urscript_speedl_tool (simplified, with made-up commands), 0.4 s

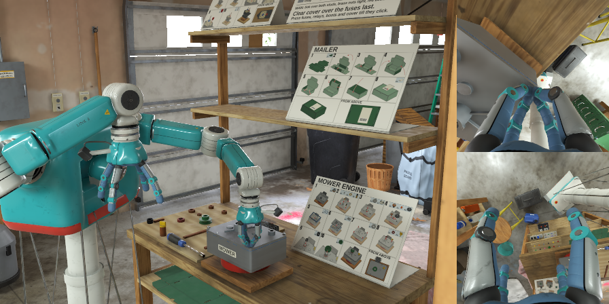R -222 307 981, 1 100 0, 32 -1 95, 126, tips 0 -73 123, 72 0 123, 0 72 123, -72 0 123. L 59 592 1374, 0 100 0, 59 -1 -81, 0, tips 0 6 122, 7 0 122, 0 -5 122, -7 0 122. Base. Camera 751, 0 21 98, 100 2 0

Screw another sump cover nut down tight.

right: speedl(in_tool([-0.002, 0.000, 0.000, 0.00, 0.00, 0.00]), a=5)
right: rq_move(0)
right: set_thumb([0.000, 0.000, 0.000])
right: set_index([0.000, 0.000, 0.000])
right: set_middle([0.000, 0.000, 0.000])
right: set_ring([0.000, 0.000, 0.000])
left: speedl(in_tool([0.002, 0.002, -0.022, 0.00, 0.00, 0.00]), a=5)
left: rq_move(211)
left: set_thumb([0.000, 0.073, 0.037])
left: set_index([0.098, 0.000, 0.060])
left: set_middle([0.000, -0.097, 0.060])
left: set_ring([-0.092, 0.000, 0.058])
set_base([0.000, 0.000, 0.000])
